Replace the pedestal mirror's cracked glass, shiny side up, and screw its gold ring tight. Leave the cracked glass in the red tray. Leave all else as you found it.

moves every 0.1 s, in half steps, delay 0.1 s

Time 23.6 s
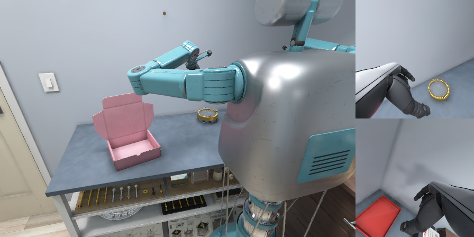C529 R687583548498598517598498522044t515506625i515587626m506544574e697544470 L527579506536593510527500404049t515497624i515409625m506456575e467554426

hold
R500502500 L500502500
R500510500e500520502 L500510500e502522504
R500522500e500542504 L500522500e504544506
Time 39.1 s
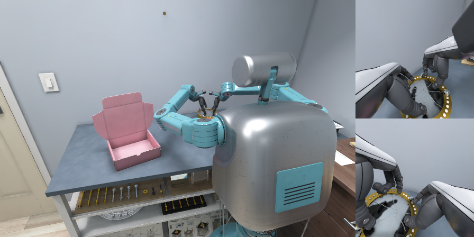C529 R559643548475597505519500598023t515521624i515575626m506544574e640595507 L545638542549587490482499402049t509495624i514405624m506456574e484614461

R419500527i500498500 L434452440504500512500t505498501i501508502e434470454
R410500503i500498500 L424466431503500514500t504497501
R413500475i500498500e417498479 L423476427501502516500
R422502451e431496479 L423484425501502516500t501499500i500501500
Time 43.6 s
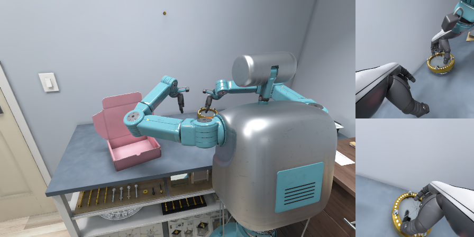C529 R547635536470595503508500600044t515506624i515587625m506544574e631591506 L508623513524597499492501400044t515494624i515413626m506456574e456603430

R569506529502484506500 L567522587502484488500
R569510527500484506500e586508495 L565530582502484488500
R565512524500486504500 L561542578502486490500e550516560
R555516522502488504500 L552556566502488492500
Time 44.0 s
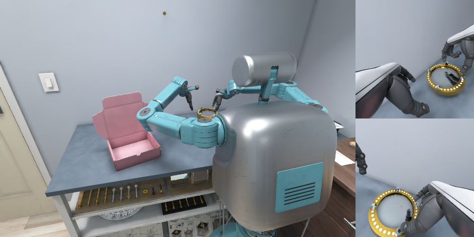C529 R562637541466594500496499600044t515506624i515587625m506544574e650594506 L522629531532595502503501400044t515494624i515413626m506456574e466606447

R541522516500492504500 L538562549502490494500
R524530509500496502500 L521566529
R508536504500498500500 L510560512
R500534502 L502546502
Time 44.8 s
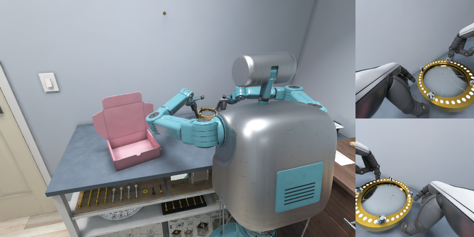C529 R568647544464593498491498600044t515506624i515587625m506544574e660600504 L530647540535594505509502400044t515494624i515413626m506456574e475615453

R490500500 L510502500
R490500500 L508500500
R490500498 L508500500
Lt500499500
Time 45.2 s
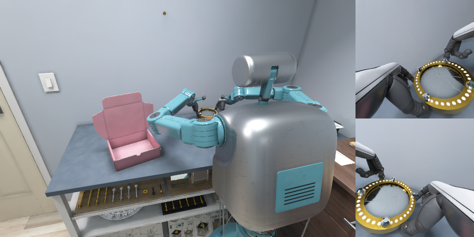C529 R566648544464593499491498600044t514506624i515587625m506544574e658601505 L532648540535594505509502400044t515494624i515413626m506456574e476616454

Rt502500501 Lt501494500i501505500m500500499
R496500500 L504498500500500498500t502489500i502510500m500500497
Rt503500501 Lt502487500i501513500
L504500500t502491500i501509500m500500497
Rt504501500 Lt502493500i501507500m500500497
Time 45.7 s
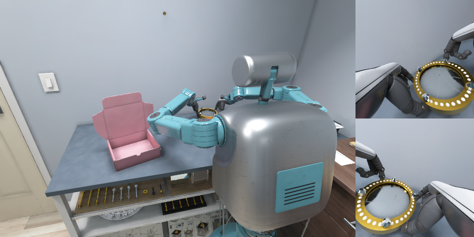C529 R566648544464593499491498600045t513505624i515587625m506544574e657601505 L532647541535593505509502400040t513491624i515415626m506456572e476616454

Rt503500500i500498500 Lt502496500i501504500m500500497
Rt503504500i501493500m500500499 Lt502498500i501502500m500500497
Rt502509500i501489500m500500497 Lt502499500i501501500m500500497
Lt503500500i501501500m500500499
Rt502505500i501494500m500500497 Li501501500m500500501
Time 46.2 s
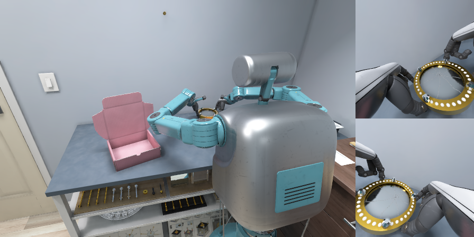C529 R566648544464593499491498600043t513506624i515585625m506544573e657601505 L532648541535593505509502400040t512490624i514414626m506456567e476616454

R496498498t503502500i501497500m500500497 L504496500t503500500i501500500m500500503
R496494498t503501500i501498500m500500497 L504492500m500500503
R496484498t503501500i501499500 L504484500m500500503
R496476498t503501500 L504476500t502500500
R494468490t503500501m500500501 L500468492
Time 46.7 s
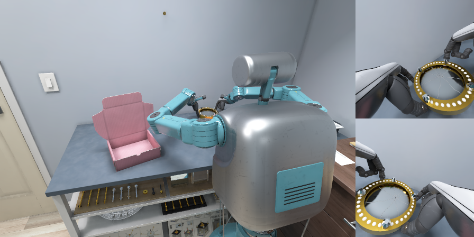C529 R566646544465593499491498600045t513505624i515586625m506544569e657600505 L532646541535593505509502400041t513491624i515414625m506456570e476615454

R489462476i501499501m500500502e494474502 L495460478m500500501
R478460451500502502500 L486460455500502500500
R467468425500504500500t502501500m500500502 L475470431500504500500t503500500m500500501
R459482406500504500500t502505500i500496500 L465484415500506500500e440490436
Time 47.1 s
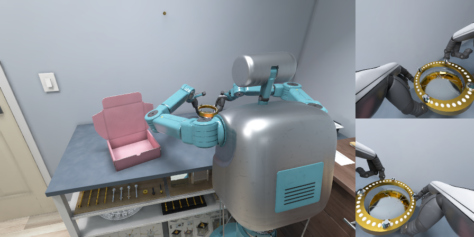C529 R564639539464593499492498600046t513504625i515586626m506544570e656596505 L530639536535593505509502400041t512491624i515414625m506456572e472613452

R456494398500504500500t502509500i501491500m500500499 L461494407498506498500e439490422
R454504394500504500500t503514500i502487499m500500497 L462504403498506498500
R454512394500506500500t503512500e426500505 L462512403500506500500
R456526398t503509500i501490499m500500497e420510501 L462526405498506500500
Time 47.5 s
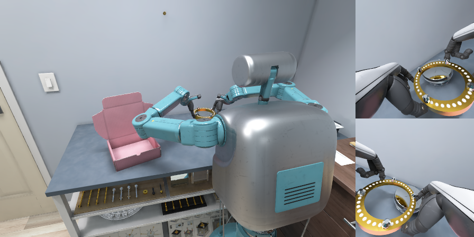C529 R557637522464593500495498600043t512506624i514585626m506544570e647595507 L523637520535593504506502400041t512492624i515414625m506456572e460611436

R458540404498504500500t504505500i501494500m500500497e418520497 L465540411498506498500
R465550419498504500500t503502500i500497500m500500497e428530493 L473550427498506498500
R474558443t504501500i501498500m500501498e446536492 L482558447
R485558467t504500500i501499500m500500501e468536493 L491558470
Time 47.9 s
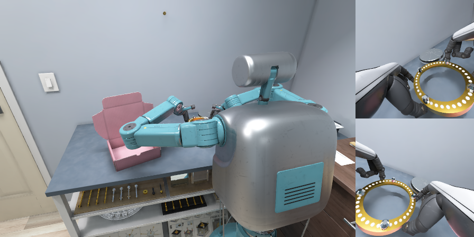C529 R548645500465594502499498600040t512508624i515583625m506544566e631598506 L514645500535593503502503400042t511492624i515414625m506456572e452611417

R493550486i501499500m500500502e484530495 L498550488
R496536496500500502500t503500500i501500500m500500503e494520498 L502534496
R498522500t503499500m500500503 L504522500
R498512500i501500500m500500503 L504512500
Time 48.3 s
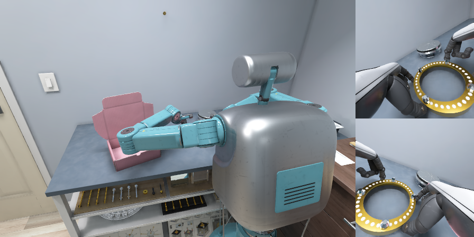C529 R546655496464593501499498600042t512507624i515584625m506544567e627604505 L513655496536593502501502400042t511492624i515414625m506456572e452612411

Rm500500503
hold
Rm500500502
hold
hold
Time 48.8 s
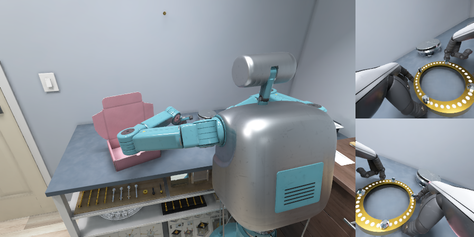C529 R546656496464593501499498600043t512506624i515584625m506544572e627605505 L513656496536593502501502400042t511492624i515414625m506456572e452613411

R502500498t503499501i500502501m500500501 L498500500t504501501i501499500m500500501
R506500498t503498500i500504500m500500502 L494500500t504503501i501497500
R510494498t502497500i500506500m500500502 L490494500t503504501i500496500m500500502
R512486500t502498500 L490486500
R508474500m500500501 L492474500t501502500
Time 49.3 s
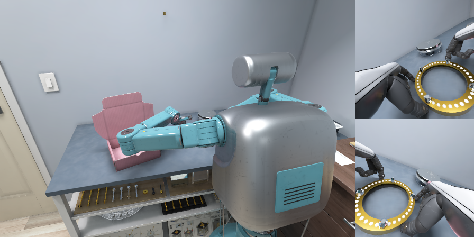C529 R548656496464593501499498600046t514505624i515587625m506544573e628605506 L512656496536593502501502400046t514495625i516411625m506456573e451613411

R502462502 L498462502
R504448510 L504448508
R507440524500498500500e522458505 L511440520
R516446553500494500500 L524446545500498500500
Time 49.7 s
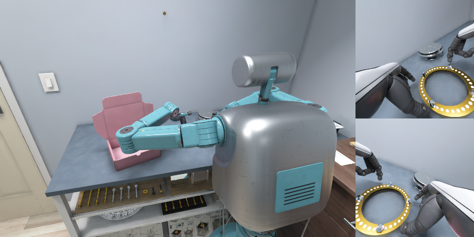C529 R549648497464593501499498600048t515503624i515590625m506544574e630601506 L511648496536593502501502400048t515497625i515410625m506456574e451610411

R523458579500490500500 L535458569500496500500
R531474595500488500500 L543472586500494500500e534506599
R532482599500486500500 L547482590500494500500
R532490601500486500500e568494495 L549490590500494500500
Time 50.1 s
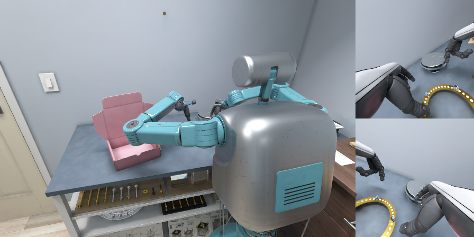C529 R552640509464593500494498600048t515503624i515590625m506544574e643595507 L516640507536593503503502400048t515497625i515410625m506456574e456611428

R532494601500486500500e556496492 L547496590502494502500
R531500595500488500500e544502492 L545502586502494502500
R529504587500490502500e532506493 L541506580502494500500
R523510573502492502500 L536510567
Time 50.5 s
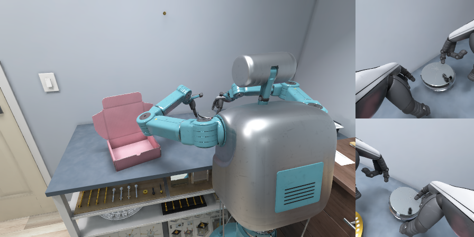C529 R560638532465594495483499599048t515503624i515590625m506544574e654595506 L527638528535593504507501400048t515497625i515410625m506456574e467611446

R518514559502492500500 L526514555502496500500
R511516538 L517516535
R507514522500498500500 L509516518
R504510508 L504510508
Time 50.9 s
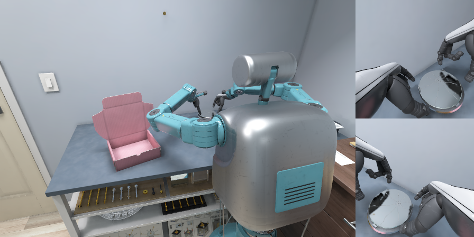C529 R563640545465593493478498597048t515503624i515590625m506544574e657597505 L533640540535593505510501400048t515497625i515410625m506456574e476612455

hold
hold
hold
Lm500503505
Lm500503506
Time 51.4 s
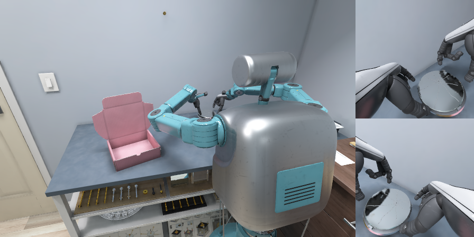C529 R564642546465593493477499597048t515503624i515590625m506544574e658597505 L534641541535593505510502401048t515497625i515410625m506456574e477613456

Lm500502506
Lm500502506
Lm500502506
Lm500502506
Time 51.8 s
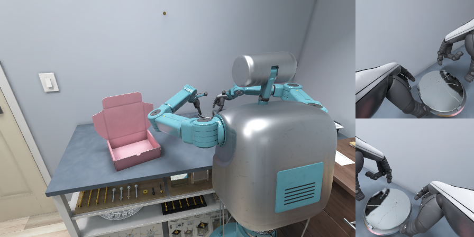C529 R564642546465593493477499597048t515503624i515590625m506544574e658597505 L534641541535593505510502401047t515497625i515410625m506460581e476613456

Lm500501506
Lm499501506
Lm499501506
Lm500501506
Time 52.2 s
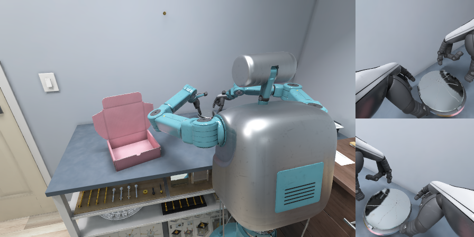C529 R564642546465593493477499597048t515503624i515590625m506544574e658597505 L534641541535593505510502401046t515497625i515410625m506462590e476613456

Lm500500506
Lm500500506
Lm500499507
Rm500497505 Lm500499506
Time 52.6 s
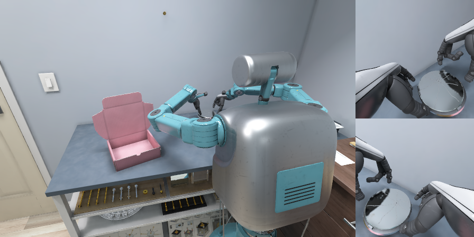C529 R564642546465593493477499597048t515503624i515590625m506544574e658597505 L534641541535593505510502401045t515497625i515410625m505462597e476613456

Lm500499506
Rm500498506 Lm500499506
Rm500498506 Lm500499506
Rm499498506 Lm500499504
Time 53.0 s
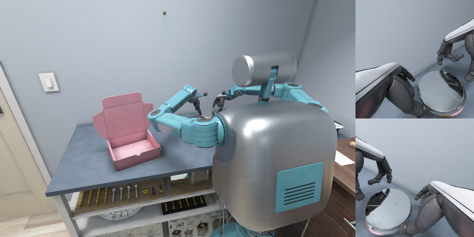C529 R564642546465593493477499597047t515503624i515590625m506541579e658597505 L534641541535593505510502401046t515497625i515410625m505461605e476613456

Rm499498506
Rm500499506
Rm500499506
Rm500499506
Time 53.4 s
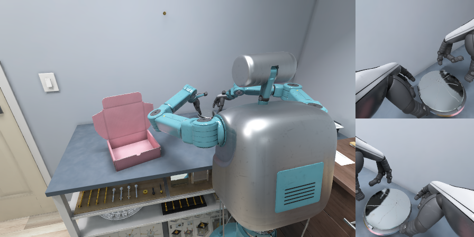C529 R564642546465593493477499597046t515503624i515590625m505539587e658597505 L534641541535593505510502401046t515497625i515410625m505460609e476613456

Rm500499506
Rm500500506
Rm500500506
Rm500500506
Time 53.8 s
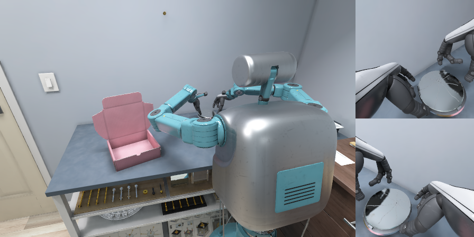C529 R564642546465593493477499597045t515503624i515590625m506538595e658597505 L534641541535593505510502401046t515497625i515410625m505460609e476613456

R500502500m500501506 L500502500
R498510500m500501506 L500512500498500500500
R498520500496498500500m500501506 L498522502
R498524500m500501506 L500526502498502500500
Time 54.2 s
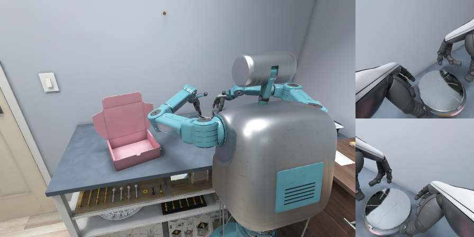C529 R564642546465593493477498597046t515503624i515590625m506538602e658598505 L534642541535593505510502401046t515497625i515410625m505460609e477613456

R496522500496500500500m500501505 L502524500498502500500
R492518498 L506516500
R488512498 L510510502
R486506497 L512506502
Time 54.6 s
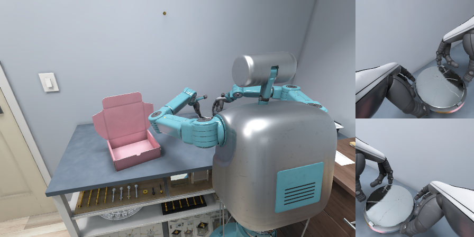C529 R563647545465593490477501597046t515503624i515590625m506540610e656600505 L534647541535593503509500400046t515497625i515410625m505460609e477615456

R488500498 L512502500
R490500498 L510500500
R490500498 L510500500
L508500500
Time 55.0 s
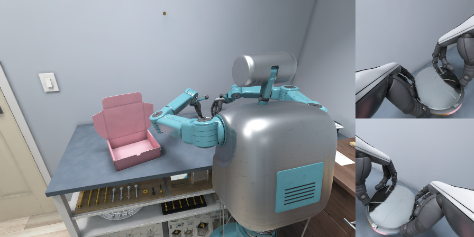C529 R561648545465593491477501597048t513503624i514591625m506540610e654601506 L536648541535594503509500400047t514497624i515409625m505460609e479616457

hold
hold
R494496498 L504496500
R494490498 L504490500
R496480498t503501500 L504480500
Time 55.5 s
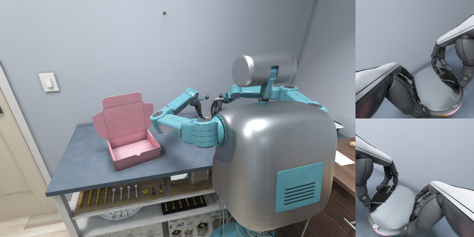C529 R560647545465593491477501597049t512502624i514591625m506540610e654600506 L537647541535594503509500400048t513498624i514409625m505460609e479616457

R500472498e502478500 L508470500
R510458502500496500500 L518458501500496498500
R522450509500490500500 L532450503500492498500
R537458515500486502500 L548458506500488500500
